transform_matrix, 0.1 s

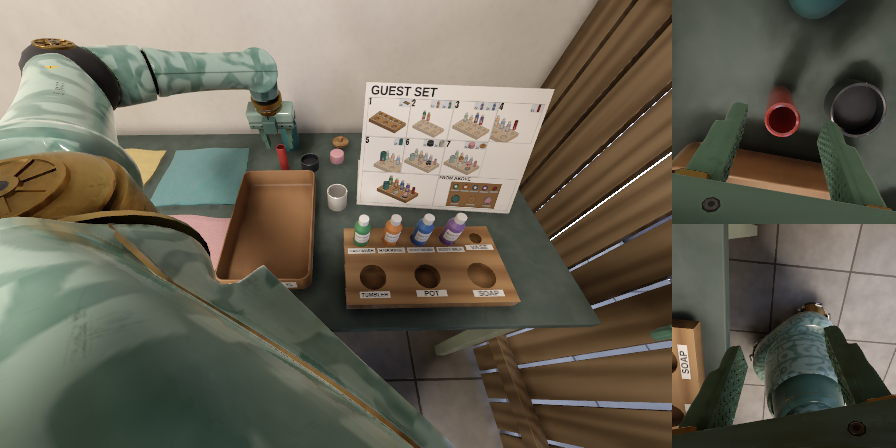R 448 -262 1009, -2 0 -100, -47 -88 1, 59. L 454 561 921, 13 12 -98, 68 -74 0, 54. Base. Head 42 55. Camera 125 48 1351, 43 39 -82, 67 -74 0
right matrix: 0.882 -0.472 -0.017 0.448 -0.472 -0.882 -0.005 -0.262 -0.012 0.012 -1.000 1.009; gripper: 0.059
left matrix: 0.725 0.676 0.134 0.454 0.665 -0.737 0.119 0.561 0.179 0.003 -0.984 0.921; gripper: 0.054
base: 0.000 0.000 0.000
head: 0.731 0.955

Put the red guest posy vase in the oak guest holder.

right matrix: 0.881 -0.472 -0.017 0.448 -0.472 -0.882 -0.005 -0.262 -0.013 0.012 -1.000 1.009
left matrix: 0.723 0.678 0.136 0.456 0.667 -0.735 0.120 0.564 0.181 0.004 -0.983 0.896; gripper: 0.053
